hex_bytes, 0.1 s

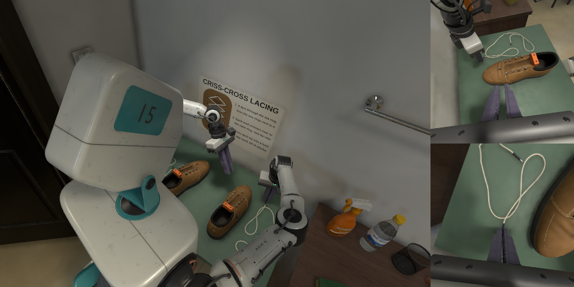R 325 910 609, 0 100 3, -96 0 27, 4. L 130 768 652, 34 88 -33, -63 -4 -77, 13. Base. Camera 924, 6 68 73, 100 -9 0

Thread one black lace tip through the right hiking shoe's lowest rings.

7AF8397F87F479879CFF4800800800800800800E54800800800
